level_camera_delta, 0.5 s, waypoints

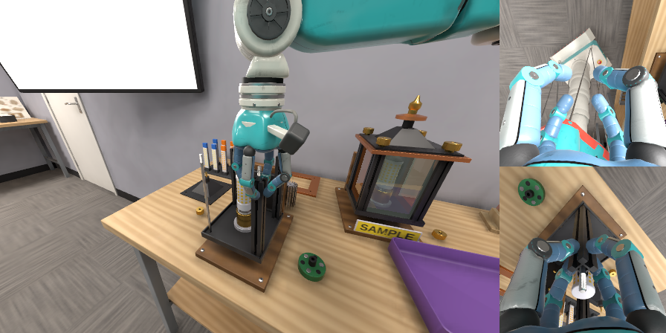R 16 146 238, 0 100 1, -89 -1 46, 15, tips 0 -14 122, 14 0 123, 0 14 123, -14 0 122. L -351 -17 60, -2 100 -1, -29 0 96, 35, tips 0 24 123, 24 0 123, 0 -25 123, -24 0 123. Base. Head -7 24. Camera 1125, 0 41 91, 100 0 0

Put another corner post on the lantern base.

R500500500500500500519t500488500i511500500m500512500r489500500 L501500501500500500501t500499500i500500500m500499500r500500500 B500500501 E500500
